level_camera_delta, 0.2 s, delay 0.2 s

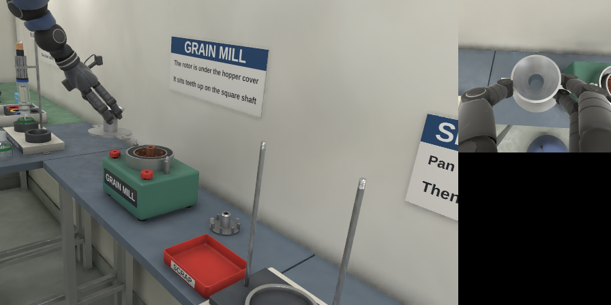R -352 280 1130, 41 82 40, 67 3 -74, 56, tips 0 -40 176, 15 43 179, -15 34 178. Base. Camera 482, 3 31 95, 100 -9 0

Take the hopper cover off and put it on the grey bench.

R491588517502500501482t500508499i500489498m500496499 B500500500
